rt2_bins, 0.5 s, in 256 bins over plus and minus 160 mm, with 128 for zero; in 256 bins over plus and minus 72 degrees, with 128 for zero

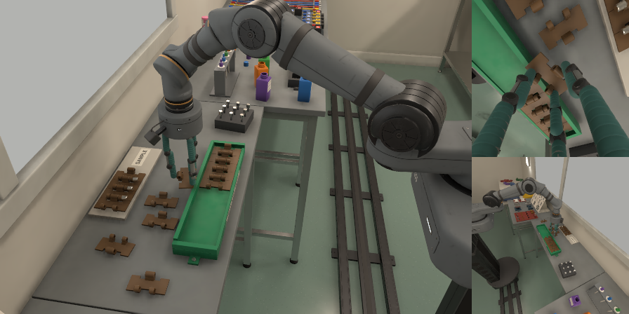R 660 -152 68, 0 -4 -100, 98 22 -1, 50. Base. Camera 387 637 721, 14 -79 -59, -98 -18 0

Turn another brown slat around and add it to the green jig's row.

0 97 141 127 128 128 37 167 128 128 128
